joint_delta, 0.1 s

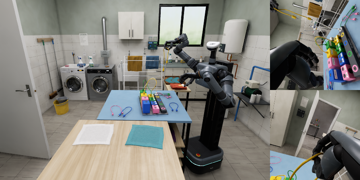R joints 124 88 -71 125 77 -98 97, 502 -196 571, 49 5 -87, 74 -54 39, 0, tips 15 42 106, 24 46 107, 6 45 64, -14 42 56. L joints 27 44 15 107 -92 84 110, 534 204 320, 63 -20 -75, -1 97 -26, 36, tips 17 -20 123, 26 -73 125, 6 -73 124, -15 -73 121. Torso joints 704. Base. Camera 1364 1301 736, -31 -89 -34, -94 33 0

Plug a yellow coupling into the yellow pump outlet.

R501500501501501499500500t505512494i499488491m500500500r500499501 L499500501501500500500499t500500500i500500500m500500500r499500500 B500500500
